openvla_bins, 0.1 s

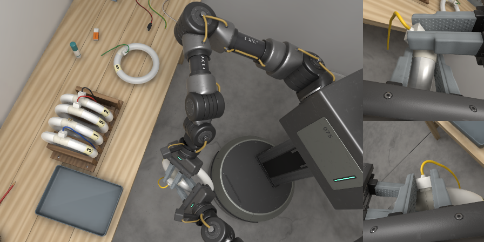R -35 188 865, -40 80 45, -71 -58 39, 22. L 0 190 884, -46 -51 72, 54 -81 -23, 31. Camera 1141, 9 -31 -95

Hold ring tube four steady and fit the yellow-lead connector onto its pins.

128 128 128 128 128 128 85 128 128 128 128 128 128 50
